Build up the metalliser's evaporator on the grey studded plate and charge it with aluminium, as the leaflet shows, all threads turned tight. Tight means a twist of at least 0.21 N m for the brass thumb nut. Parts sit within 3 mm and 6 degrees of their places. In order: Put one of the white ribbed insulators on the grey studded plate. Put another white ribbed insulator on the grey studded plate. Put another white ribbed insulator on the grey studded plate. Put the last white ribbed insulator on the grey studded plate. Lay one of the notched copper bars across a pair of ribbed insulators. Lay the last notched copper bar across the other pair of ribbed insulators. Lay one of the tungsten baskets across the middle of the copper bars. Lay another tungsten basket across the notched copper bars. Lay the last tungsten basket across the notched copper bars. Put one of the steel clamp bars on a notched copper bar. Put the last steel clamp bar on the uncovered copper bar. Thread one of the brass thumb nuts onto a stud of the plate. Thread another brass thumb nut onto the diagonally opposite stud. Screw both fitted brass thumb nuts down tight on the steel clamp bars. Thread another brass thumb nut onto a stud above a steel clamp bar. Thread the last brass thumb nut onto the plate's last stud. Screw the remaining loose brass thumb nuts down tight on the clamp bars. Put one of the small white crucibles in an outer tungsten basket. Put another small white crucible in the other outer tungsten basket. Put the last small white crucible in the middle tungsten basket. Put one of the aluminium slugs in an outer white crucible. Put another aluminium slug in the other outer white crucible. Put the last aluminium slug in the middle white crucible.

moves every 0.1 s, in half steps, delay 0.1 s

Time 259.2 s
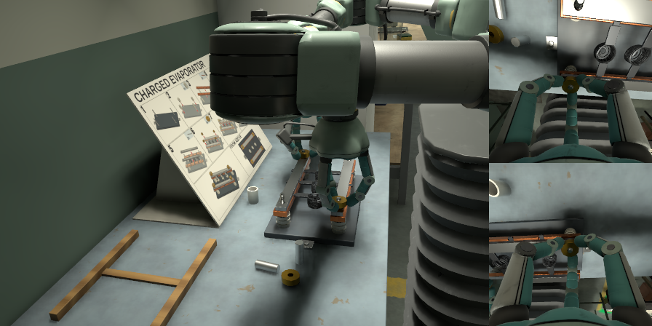C523 R527589472500600500578500563023t500480646i518505645m485513646e568518527 L535590414500600500471500596022t500519646i515489646m482493645e504519353

R505496496500512500500 L503498499502514501500i483523485m526502487
R505498496500514500500 L502498497502514501500
R503498499500500500500t501515493i481495491m514484490 L503498499500500500500
Rt501515493i482493490m516488490
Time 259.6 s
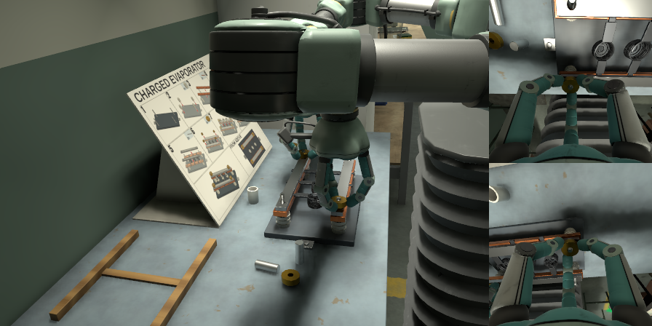C523 R527589472500600500582500557023t500480646i514512645m481505645e568518528 L535590414500600500478500597022t500519646i515489646m483492645e504519353

L503498499
Ri483492491m516489490
hold
Ri484491491m517490491 Lt500483491i482520486m524505488
R501496498500508500500t500517492i481489489m520489489 Lt500492496i491509494m511503495
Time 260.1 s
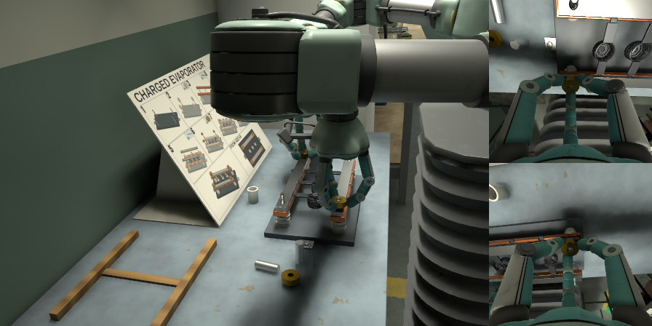C523 R527589472500600500581500559023t500480646i514512645m481505645e568518528 L535590414501600500475501597022t500519646i516490646m483491645e504519353

R501496498500520500500t500518491i481488488m520489488 L503496499t500501500i500500501m500500501
R503496499500530500500m520489488 L503494499t500502500i501499500m499499500
R503496499500534500500m520489488 L503492499t500502500i503499500m498498500
R503496499500536500500 L501484498t500503500i503499499m497497499
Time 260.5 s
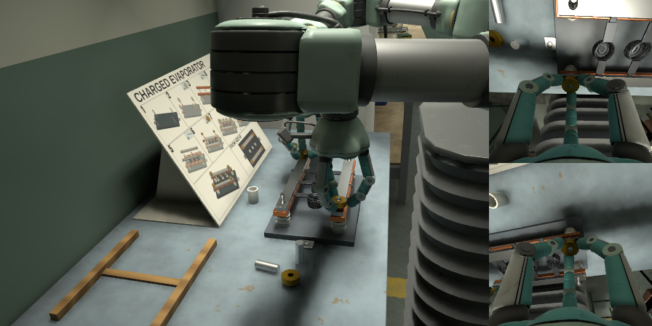C523 R527589472500600500587500550022t500480646i516510645m483507645e568519528 L535589414501600500476501597026t500522646i517488647m481491646e504519353

R501498498502536501500 L501472498t500505500i506498500m495496500
R502498501502536501500 L501458487t500505500
R502498501502534501500 L500450472500496500500
R502496501500536500500 L498456452502494501500
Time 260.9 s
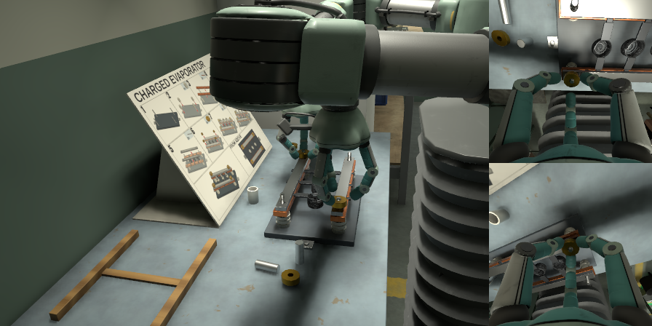C523 R527589472500600501595500531023t500480646i518508645m485510645e568520528 L535584413500600500476500597037t500527646i523487647m477487646e504516352

R502498501500536500500i476493487m516484488 L494470439502492501500
R502498501500532500500 L494486443
R503498499500522500500 L497494461500496500500
R503496499500516500500i475495487m517482487 L501498479
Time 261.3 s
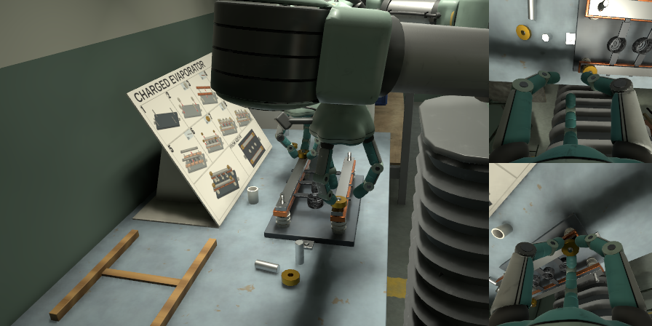C523 R527589472500600501599500511023t500481645i518506645m485511645e568521528 L533580404500600501472499596038t500527646i524486647m476487646e506512341

R503496499499512502500 L501498487
R503496499499512502500 L500498488
R503498499500512500500i475496487m516481487 L501498487
R503498499500518500500 L502498489500498500500
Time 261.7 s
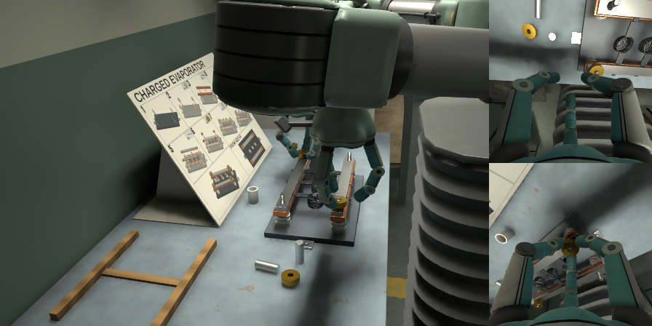C523 R527589472500600500600500504022t500481645i518507645m485511645e568522528 L533580401500600501471500596039t500527646i524486647m476487646e507512337

R503498499500526500500
R503496499500532500500
R503496499500534500500i475496488m515480488
R503498499500534500500
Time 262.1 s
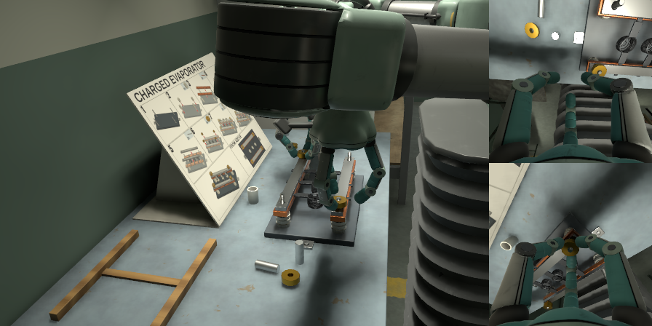C523 R527589472500600500599500489022t500481646i518507645m485511645e569523528 L533580400500600501471500596039t500527646i524486647m476487646e507512336

R503498499500536500500
R503496499500532500500i475497488
R503498499500490500500
Rt501518491i474498488m514479488
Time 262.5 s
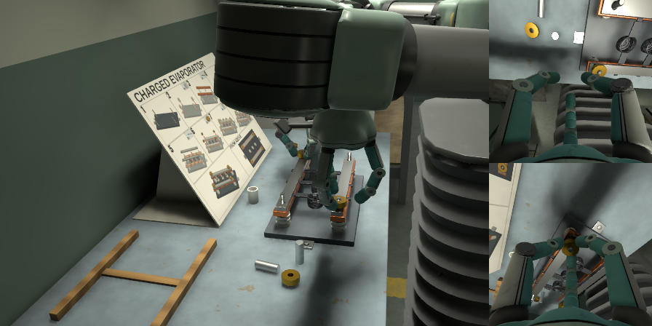C523 R527589472500600500596500471022t500481646i518507645m485511645e568524528 L533580400500600501471500596039t500527646i524486647m476487646e507512336

hold
hold
hold
R501496498t500510495i487496494m510491494 L480498483500504500500
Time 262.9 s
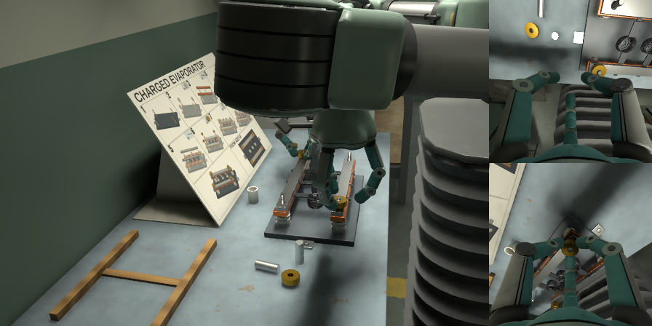C523 R527589472500600500598500482022t500480646i517508645m483509645e569524528 L533580400500600500471500596039t500527646i524486647m476487646e507512336

Rt500501500i499499500m501499500 L455498466500506500500
R501494498t500499500i501500500m499500500 L426498445500510500500
R501490498t500497500i502502500m498500500 L411502434500514500500
R503478499t500497500i502503500m497501500 L410518436499514502500
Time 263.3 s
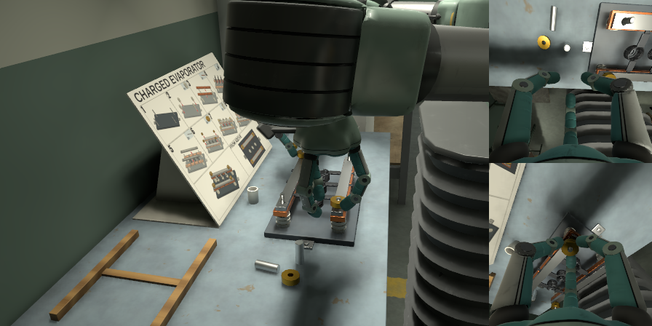C523 R527589472500600500598500481026t500479646i519508646m483511646e568523528 L524580394501600500475500597039t500527646i524486647m476487646e509512328

R503462499t500495500i503504500m495502500 L423536445499512502500
R503442499i504504500m495503500 L450552463
R502426501t500497500 L474558480
R501406503i502502501 L492552493
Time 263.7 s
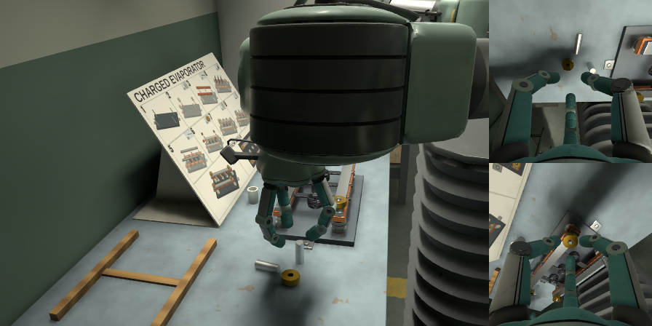C523 R527582472500600500598500481036t500474646i522512646m478513646e569520528 L511587385501600500481500598039t500527646i524486647m476487646e513515316

R498394511500498500500t500499501i501501501m499501501 L501538498
R488402537500496500500
R477420567500494500500t500499500 L504506500
R465452595500494500500
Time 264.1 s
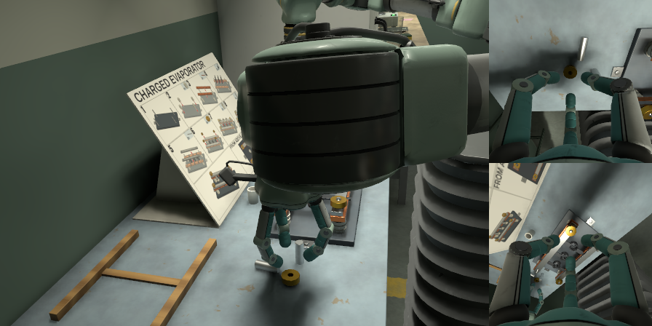C523 R525565475500600500598500483039t500472647i524514647m476514647e571509528 L511593385500600500481500598039t500527646i524486647m476487646e513519316

R463476610500494500500
R473494621500494500500
R489498626502494501500
R510498624502494501500
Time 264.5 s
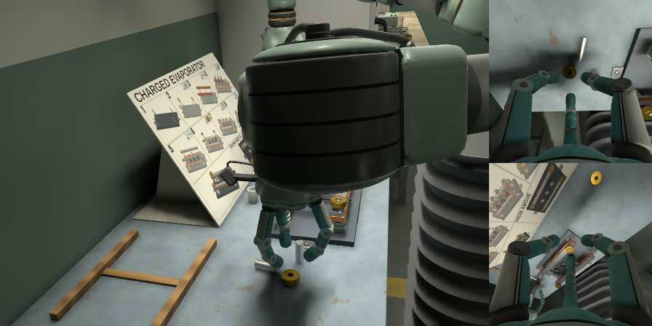C523 R519561495500600499599500486040t500472646i524514647m476514647e578505532 L511593385500600500481500598039t500527646i524486647m476487646e513519316

R528500618502494501500
R537518610500494500500
R537542598
R528576567501496498500
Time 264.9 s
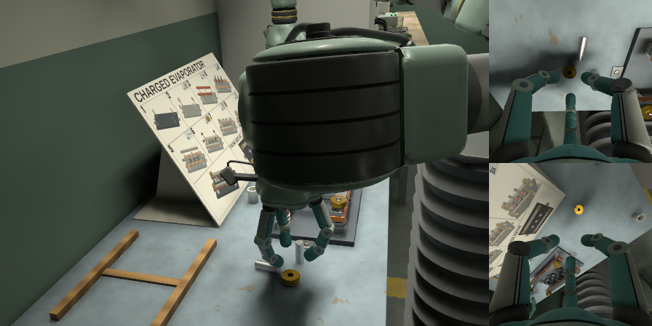C523 R523563516500600499599500490040t500472646i524514647m476514647e589506539 L511593385500600500481500598039t500527646i524486647m476487646e513519316

R515600537
R507606511
R503600502
R502582497 L501498498
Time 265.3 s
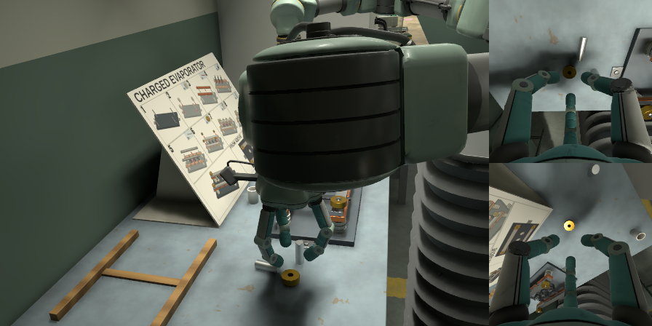C523 R526580523501600500600499491040t500472646i524514647m476514647e593515543 L511593385500600500481500598039t500527646i524486647m476487646e513519316

R502566497501500503500
R501546498
R503530499
R503514499
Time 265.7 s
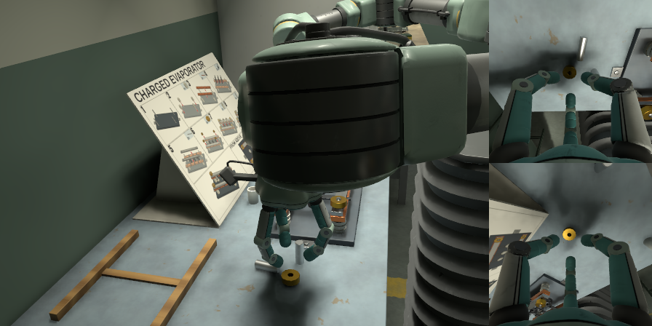C523 R526592523500600500600500491040t500472646i524514647m476514647e593522543 L511593385500600500481500598039t500527646i524486647m476487646e513519316

hold
hold
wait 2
R499514497500498500500
R498532496
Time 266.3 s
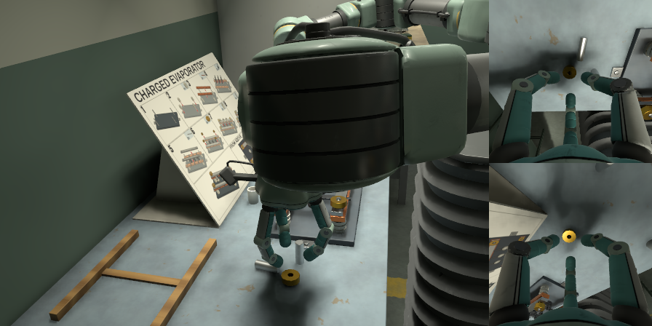C523 R526593523500600500600500491040t500472646i524514647m476514647e593523543 L511593385500600500481500598039t500527646i524486647m476487646e513519316

R498546496501498498500
R499546497
R501538498
R503528499
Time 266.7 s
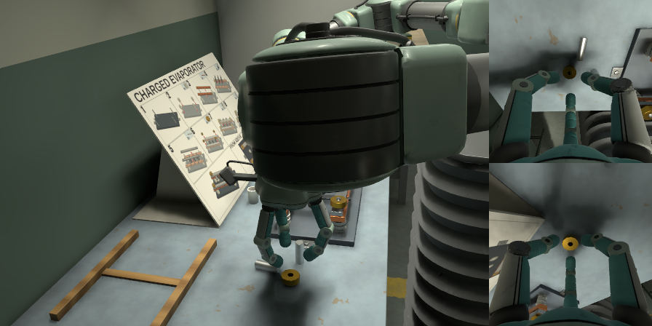C523 R525601523501600500600499492040t500472646i524514647m476514647e591527543 L511593385500600500481500598039t500527646i524486647m476487646e513519316

R503514499
hold
hold
hold
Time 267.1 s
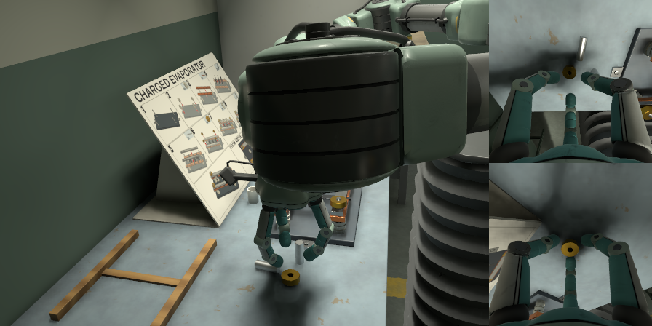C523 R525604523500600500600500492040t500472646i524514647m476514647e591529542 L511593385500600500481500598039t500527646i524486647m476487646e513519316

Rt500503500i496498500m504497500
Rt500504500m505497500
Rt500504500i495498500m505497500
Rt500504501i495497500m505497500
Rt500504501
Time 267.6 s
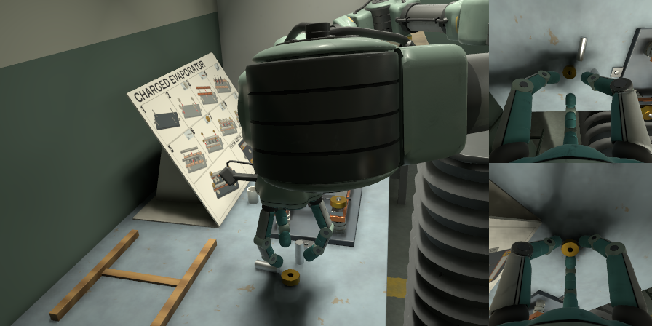C523 R525604523500600500600500492031t500476646i520512647m481511647e591529542 L511593385500600500481500598039t500527646i524486647m476487646e513519316

Rt500505500
Rt500504498i494497497m506496497
Rt500509495i487493493m513492493
Rt500509495i486492492m515491492
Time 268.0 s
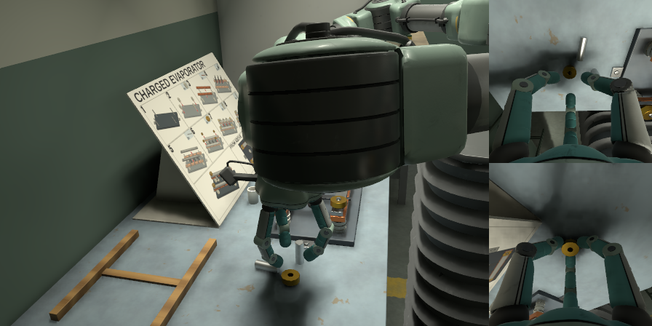C523 R525604523500600500600500492025t500479647i517510647m483510647e591529542 L511593385500600500481500598039t500527646i524486647m476487646e513519316

Rm514493493
Rt500512494i484490491m519491490
Rt500515493i482489489m521489487
Rt500516492i480488488m522489486
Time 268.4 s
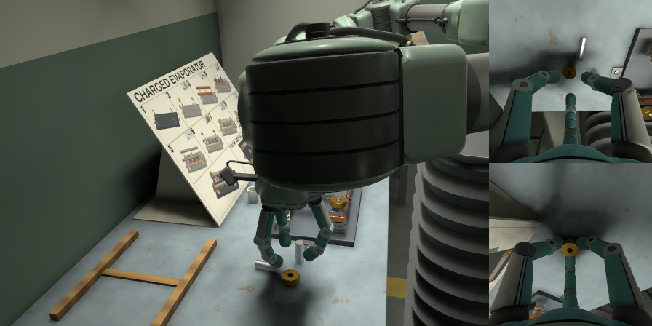C523 R525604523500600500600500492023t500480646i516510645m484509646e591529542 L511593385500600500481500598039t500527646i524486647m476487646e513519316

Rm522488486
R501492498t500516492i479487487m523488486
R501470498
R501442498
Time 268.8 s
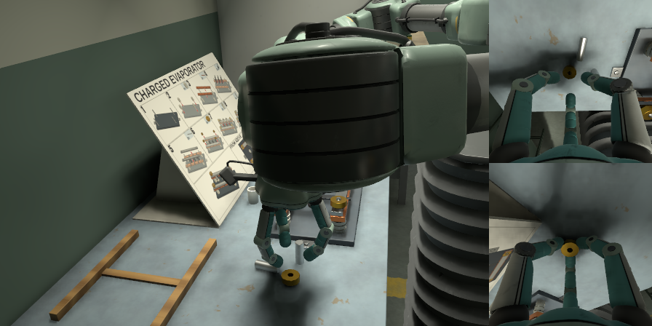C523 R525604523500600500600500492022t500480646i516509645m484509646e591529542 L511593385500600500481500598039t500527646i524486647m476487646e513519316

R501408498
R503386499
R501372498500498500500
R501370498500494500500
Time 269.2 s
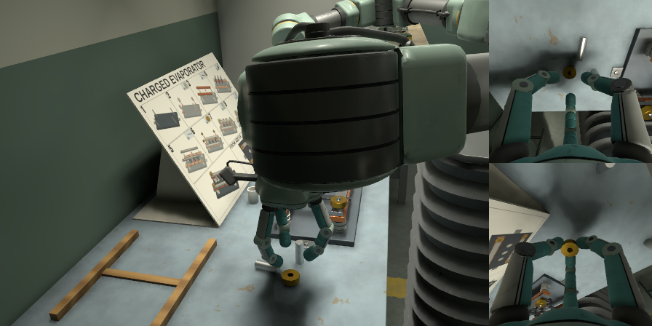C523 R525586523500600500600500493022t500480646i517509645m484509646e593519543 L511593385500600500481500598039t500527646i524486647m476487646e513519316

R501372498500482500500
R503374495500468500500
R512382479500458500500
R521396457498456499500
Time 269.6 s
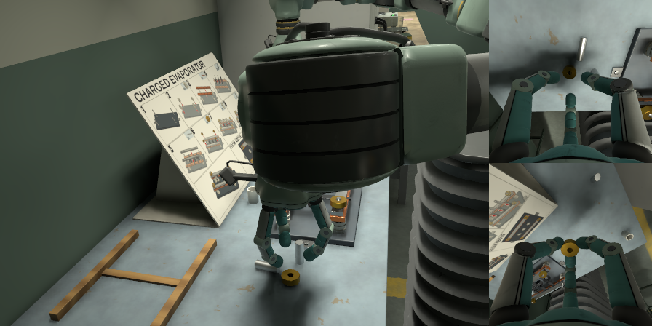C523 R525566523500600500600500505022t500480646i517509645m484509646e594510542 L511593385500600500481500598039t500527646i524486647m476487646e513519316

R535428428500456500500
R546458406501456498500
R551482393501456498500t500517492i478488487m522488486
R553492390498456499500
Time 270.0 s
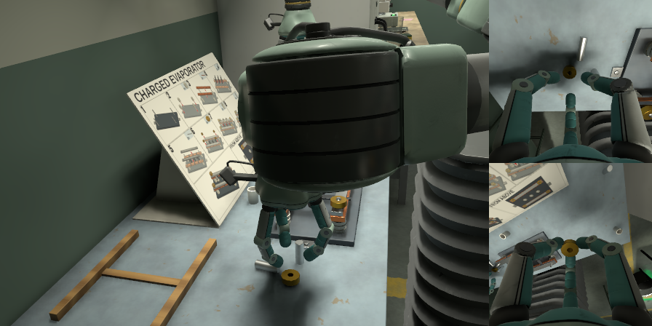C523 R531554510500600501595500532022t500480646i517509645m484509646e595502540 L511593385500600500481500598039t500527646i524486647m476487646e513519316

R553496387498456499500
R554498388498456499500e472488484
R553498387500454500500e464484479
R554498388500456500500e457484475
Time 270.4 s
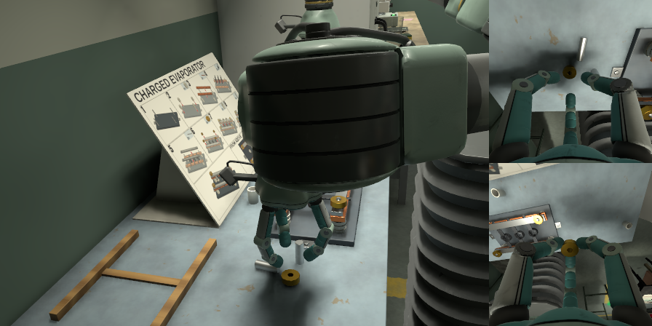C523 R540554490500600500583500557022t500480646i516509645m484509646e592500539 L511593385500600500481500598039t500527646i524486647m476487646e513519316

R554502388500456500500e447490469
R552514392498458499500e440498464
R544544410498462499500
R532572433498472499500
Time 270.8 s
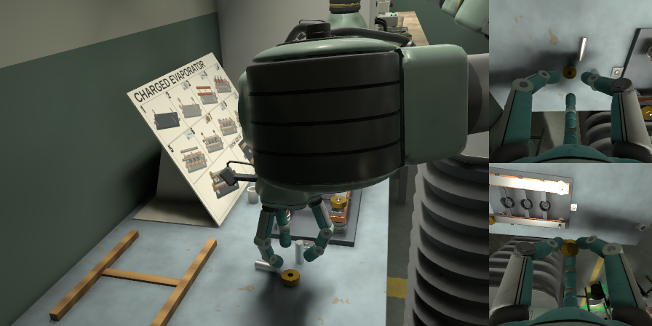C523 R550556471500600501564499577022t500480646i516509645m484509646e584498533 L511594385500600500481500598039t500527646i524486647m476487646e513519316

R520590463498484499500
R509594484
R504582498
R503566499
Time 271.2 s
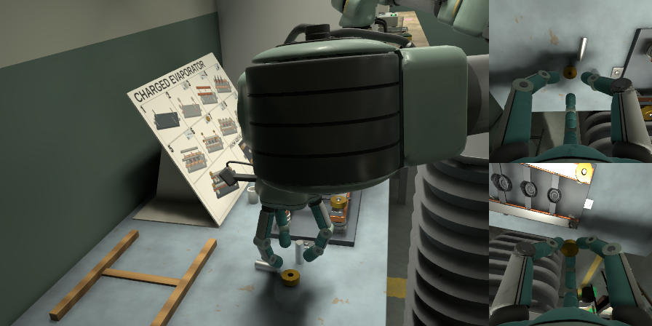C523 R552571464500600501556499583022t500480646i516509645m484509646e575505530 L510593385500600500481500598039t500527646i524486647m476487646e513519316

R503544499
R503528499
R503514499
hold
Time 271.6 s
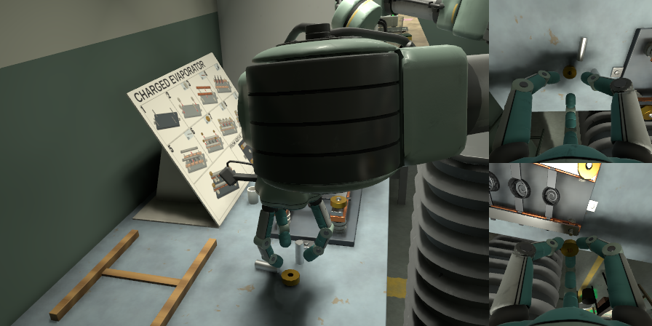C523 R553580464500600500556500583022t500480646i516509645m484509646e573513530 L511593385500600500481500598039t500527646i524486647m476487646e513519316

hold
R502498501
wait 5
R500498500
R499502502
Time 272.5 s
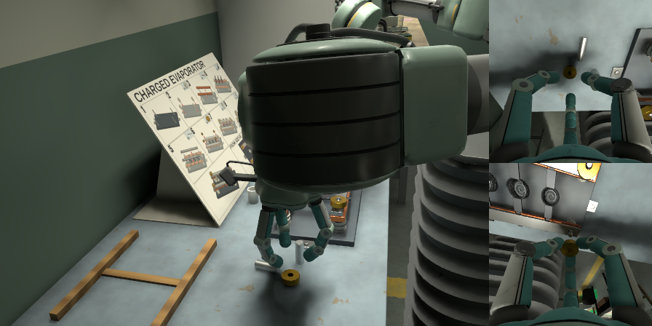C523 R552580464500600500556500583022t500480646i516509645m484509646e573513530 L511593385500600500481500598039t500527646i524486647m476487646e513519316

R496506502
R496510502
R495510501
R497510501
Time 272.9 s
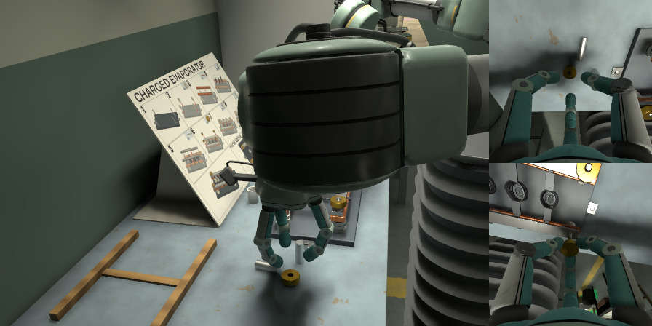C523 R551582465500600500557500583022t500480646i516509645m484509646e573514530 L511593385500600500481500598039t500527646i524486647m476487646e513519316

R500510500
R502512501
R503512499
R503512499
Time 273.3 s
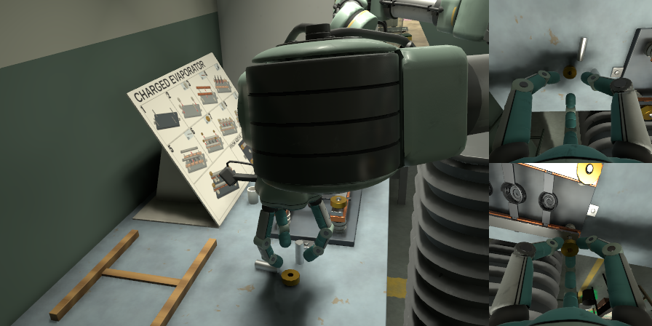C523 R551584465500600500556500583022t500480646i516509645m484509646e572515530 L511593385500600500481500598039t500527646i524486647m476487646e513519316

R501510498
R502512501
R503512499
R503512499
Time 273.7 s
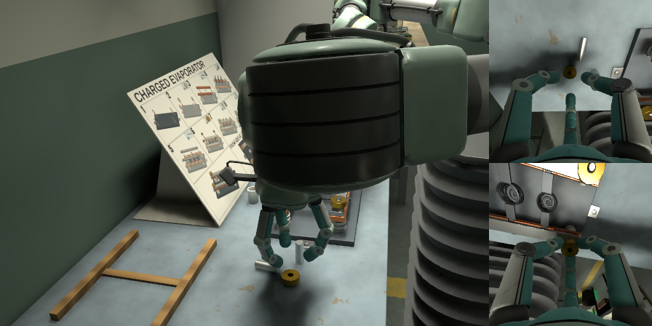C523 R551587465500600500556500583022t500480646i516509645m484509646e572517530 L511593385500600500481500598039t500527646i524486647m476487646e513519316

R503510499
R502508501
hold
hold
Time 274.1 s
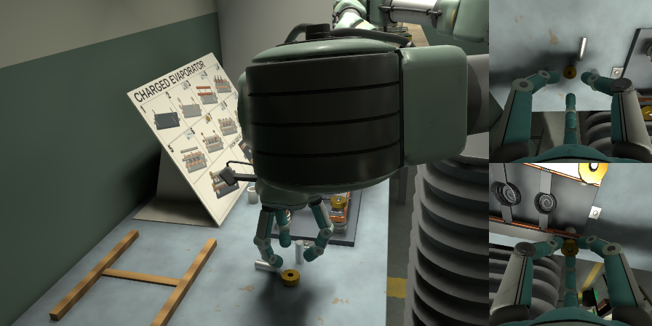C523 R551589465500600500556500583022t500480646i516509645m484509646e572518530 L511593385500600500481500598039t500527646i524486647m476487646e513519316

hold
L500516500
L498532499500502500500
L500546500
L500546500
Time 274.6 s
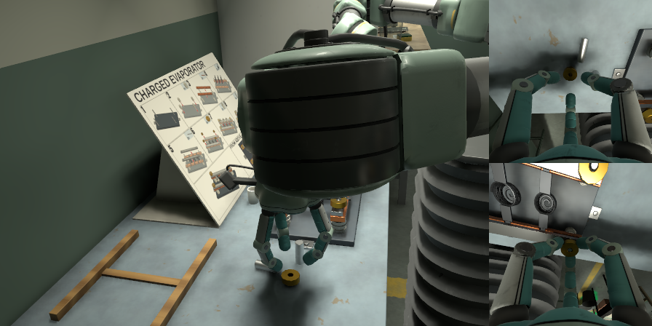C523 R551589465500600500556500583022t500480646i516509645m484509646e572519530 L510596385500600500481500598039t500527646i524486647m476487646e513521316

L502538501
L502528501
hold
L503504499
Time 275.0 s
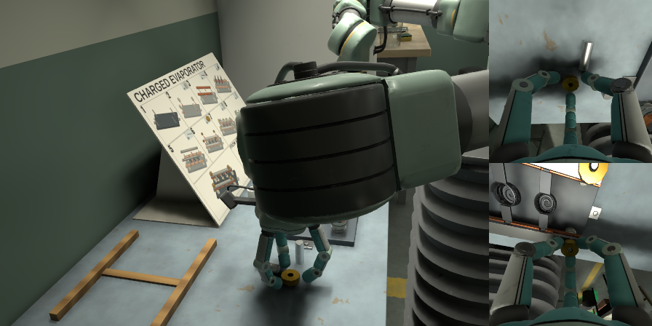C523 R551589465500600500556500583022t500480646i516509645m484509646e572519530 L510604385500600500482500598039t500527646i524486647m476487646e512526317

L503498499
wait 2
Lt500497501i496502500m503501501
Lt500496501i496503500
Lt500496500i496503500m504502500
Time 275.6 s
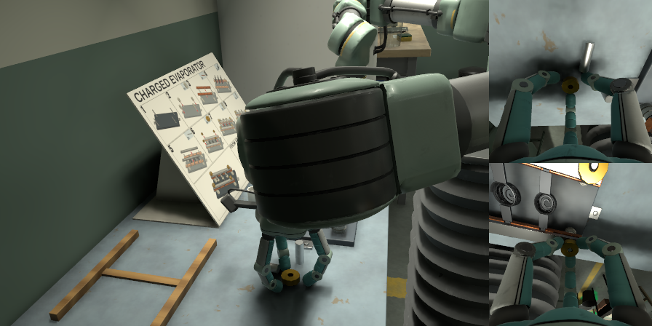C523 R551589465500600500556500583022t500480646i516509645m484509646e572519530 L510604385500600500482500598036t500526647i522487647m477487647e512526317

Lt500494500i496503500m505503500
Lt500498499i499501499m502501499
Lt500494498i493504497m507504497
Lt500488495i485508493m515509493
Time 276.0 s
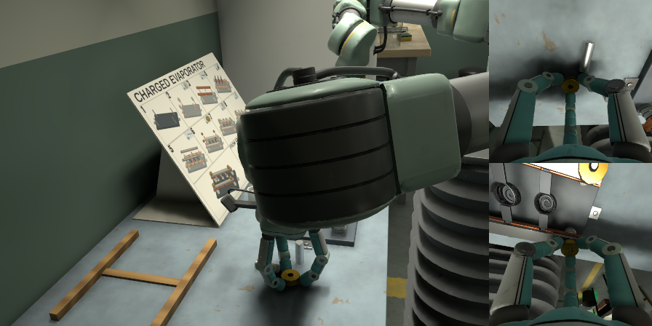C523 R551589465500600500556500583022t500480646i516509645m484509646e572519530 L510604385500600500482500598027t500521647i519490647m481489647e512526317

Lt500487495i484509492m516510492
Lt500487495i484509492m516509492
Lt500488494
hold
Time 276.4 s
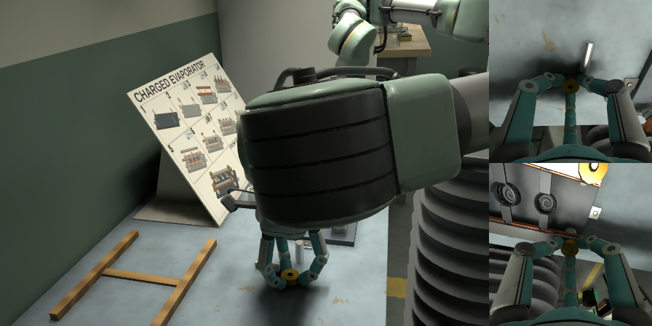C523 R551589465500600500556500583022t500480646i516509645m484509646e572519530 L510604385500600500482500598023t500519646i517491645m483490646e512526317

hold
L502472501
L502444501t500488494i483509491m516510491
L502410501502496501500t500487494m517511490
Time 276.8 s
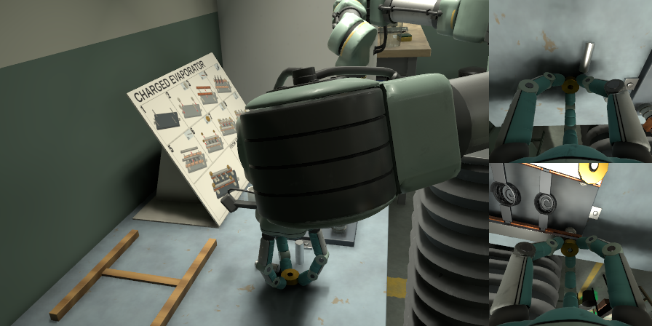C523 R551589465500600500556500583022t500480646i516509645m484509646e572519530 L510602385500600500482500598023t500519646i517491646m483490646e512524317

L503396502500490500500i482510490
L504396509500478500500t500486493i481510489m518512489
L506408522500468500500
L505428542500460500500t500485492i480511488m520512488e488458540
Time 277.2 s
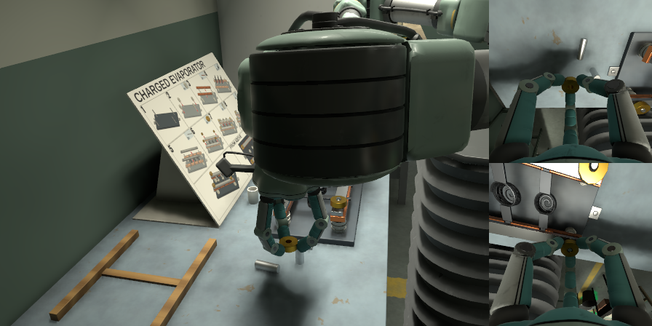C523 R551589465500600500556500583022t500480646i516509645m484509646e572519530 L510587385500600500476500597022t500519646i517491646m483490646e513517316

L507448562500456500500t500484492e479470564
L508468577498456499500i479512487m521513487
L508484586500456500500t500483492
L508494588500456500500m522513487
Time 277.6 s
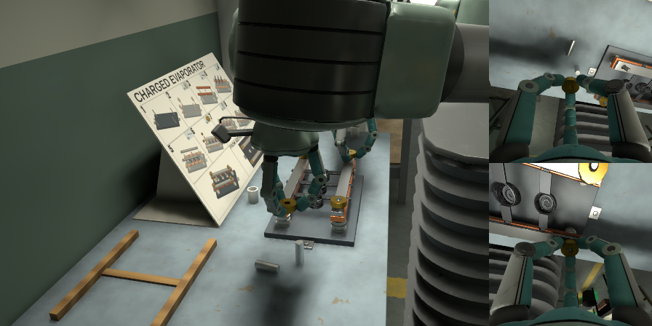C523 R551589465500600500556500583022t500480646i516509645m484509646e572519530 L511577394500600500452500588022t500519645i516491645m483490646e510511324

L508498588500456500500
L509500587500456500500t500484492m521513487
L508500586502456501500
L508504577502462501500
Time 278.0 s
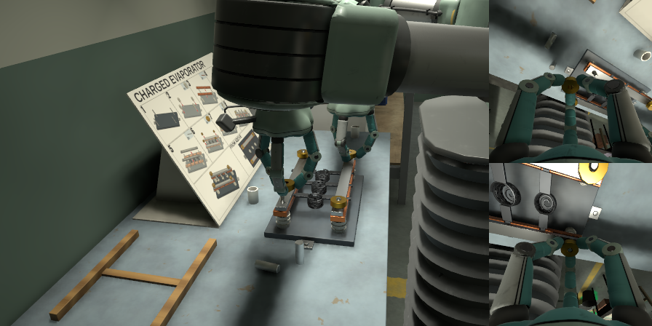C523 R551589465500600500556500583022t500480646i516509645m484509646e572518530 L512577410500600500431500572022t500519646i516491645m483490646e506512340

L508508565502470501500
L506514541i480511488m520512488
L504518521500492500500
hold
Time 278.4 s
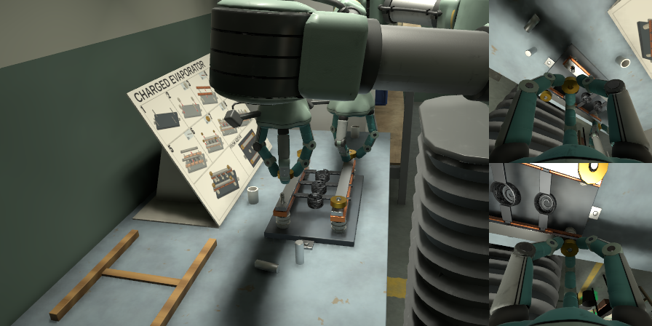C523 R551589465500600500556500583022t500479646i516509645m484509646e572518530 L513578422500600500418500557022t500519646i516491645m483490646e505514353

L502504501
hold
L503498499
hold
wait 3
